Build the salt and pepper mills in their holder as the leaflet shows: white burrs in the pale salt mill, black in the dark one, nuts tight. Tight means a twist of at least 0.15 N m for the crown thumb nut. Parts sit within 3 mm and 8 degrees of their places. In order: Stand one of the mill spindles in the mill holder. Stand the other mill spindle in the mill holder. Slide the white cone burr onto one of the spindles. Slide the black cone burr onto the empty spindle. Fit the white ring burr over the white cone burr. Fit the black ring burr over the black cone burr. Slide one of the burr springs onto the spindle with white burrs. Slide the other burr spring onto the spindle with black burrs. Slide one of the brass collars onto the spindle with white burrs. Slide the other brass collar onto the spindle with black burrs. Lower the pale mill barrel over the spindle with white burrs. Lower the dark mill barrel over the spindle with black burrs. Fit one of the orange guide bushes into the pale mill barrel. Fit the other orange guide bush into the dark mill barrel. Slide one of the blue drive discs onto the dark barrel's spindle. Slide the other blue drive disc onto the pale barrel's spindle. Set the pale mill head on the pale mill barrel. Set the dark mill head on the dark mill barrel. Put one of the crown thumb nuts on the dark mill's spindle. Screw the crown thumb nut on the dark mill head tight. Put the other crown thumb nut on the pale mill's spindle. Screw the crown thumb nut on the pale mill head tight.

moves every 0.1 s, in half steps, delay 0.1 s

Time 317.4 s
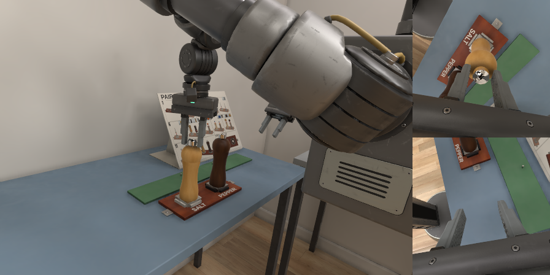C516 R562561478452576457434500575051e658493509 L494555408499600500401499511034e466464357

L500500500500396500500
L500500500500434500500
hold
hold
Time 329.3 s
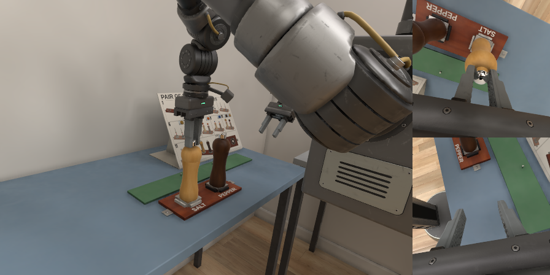C516 R562561478452576457434500575051e658493509 L494555408500600500446500416022e473454358

L500500500500478500500
L500500500500464500500e502498501
L500500500500434500500
L501500498500408500500
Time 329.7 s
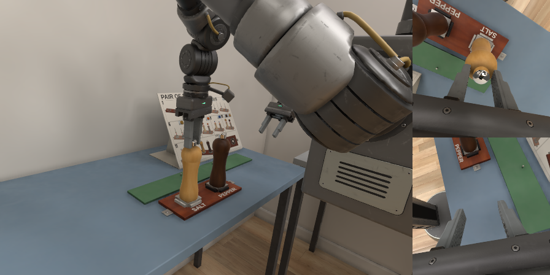C516 R562561478452576457434500575051e658493509 L494555408499600500463500407034e473454358

L501500498500394500500
L498500499500392500500e496506499
L498500499500392500500
L500500500500390500500
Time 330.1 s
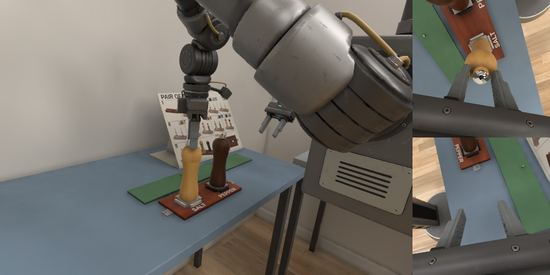C516 R562561478452576457434500575051e658493509 L494555408499600500537500407034e472455358

L500500500500390500500e494508498
L500500500500392500500
L500500500500392500500
L501500498500390500500e496506499
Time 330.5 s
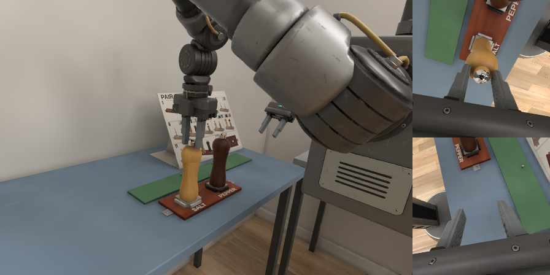C516 R562561478452576457434500575051e658493509 L494555408500600500591500459034e470458358

L501500498500390500500
L500500500500392500500
L500500500500392500500
L500500500500390500500e497504501
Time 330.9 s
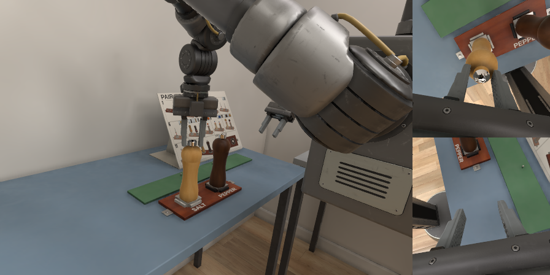C516 R562561478452576457434500575051e658493509 L494555408500600500593500536034e469459357

L500500500500392500500
L500500500500390500500
L500500500500390500500
L500500500500390500500e497504501
